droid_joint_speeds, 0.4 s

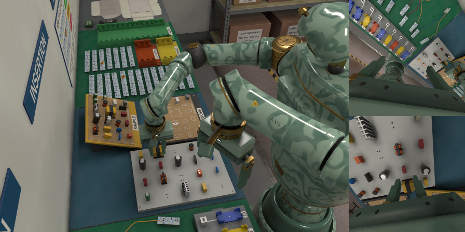R joints 89 31 -88 87 114 -104 -2, 543 -158 75, -1 0 -100, 100 0 -1, 32. L joints 147 36 -113 104 162 -108 125, 437 165 359, 0 0 -100, 50 -87 0, 110. Torso joints 278. Base. Camera 627 589 931, -14 -72 -68, -98 20 -1

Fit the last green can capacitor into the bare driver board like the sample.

[0.02, -0.76, 0.03, -0.85, -0.02, -0.01, -0.08, 0.71, 0.00, 0.00, 0.00, 0.00, 0.00, 0.00, 0.00, 0.00, 0.000, 0.000, 0.000, 0.000]
